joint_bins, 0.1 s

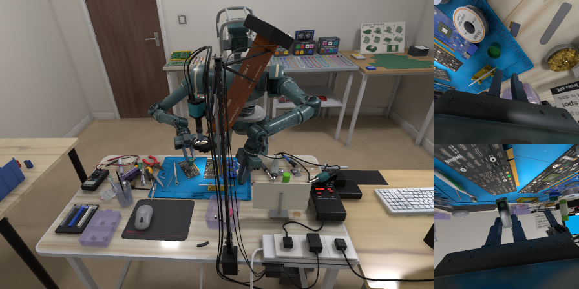R joints 32 52 -47 122 31 -44 27, 515 -140 83, 75 46 -47, -56 83 -8, 21. L joints 87 31 -93 77 89 -65 1, 594 116 68, 23 -26 -94, 71 71 -2, 19. Torso joints 267. Base. Camera 1395 255 771, -81 -24 -54, -25 97 -6

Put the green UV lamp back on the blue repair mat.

152 129 115 112 171 121 84 1 128 128 128 128 128 128 128 45 128 128 128 128
